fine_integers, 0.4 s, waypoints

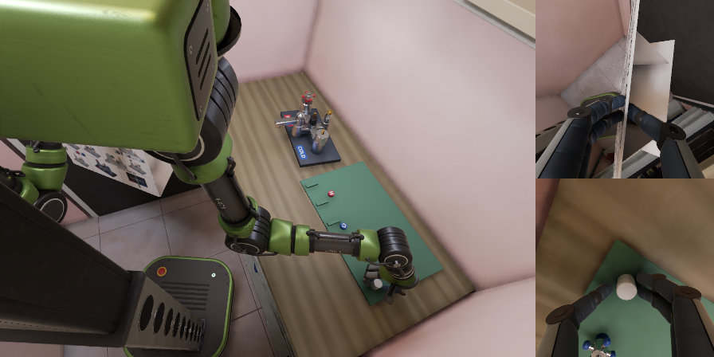R 13 -712 881, 0 1 -100, 45 89 1, 33, tips 0 -25 145, 12 24 146, -12 25 147. L 406 223 1072, -4 29 -96, 94 -32 -13, 0, tips 0 7 144, 12 -6 146, -12 -7 146. Base. Camera -175 -321 1671, 56 -4 -82, 5 -100 8
1346,-71160,88068,7256,30555,227,3291,0,-2547,14507,1151,2436,14628,-1152,2471,14667,40553,22261,107220,-23570,-16489,-1968,0,0,721,14443,1152,-615,14558,-1152,-686,14584,0,0,0

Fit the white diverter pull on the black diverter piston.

1311,-71071,88102,7257,30554,215,2244,0,-2008,14507,1151,1912,14629,-1152,1800,14667,40555,22265,107325,-23580,-16498,-1976,0,0,-1735,12991,1152,1593,13254,-1152,1662,13236,13,-5,0
